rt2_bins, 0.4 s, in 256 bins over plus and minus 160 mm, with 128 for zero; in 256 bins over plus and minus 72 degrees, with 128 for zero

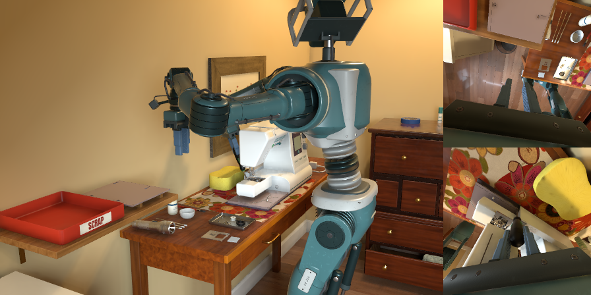R 512 -296 953, -29 -14 -95, 73 -67 -12, 25. L 357 329 1098, 0 0 -100, -1 -100 0, 23. Base. Camera -393 1389 1382, 49 -85 -21, -87 -50 -2

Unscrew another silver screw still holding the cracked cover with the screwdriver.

0 127 128 125 126 128 124 254 128 128 128 128 128 128 201 128 128 128
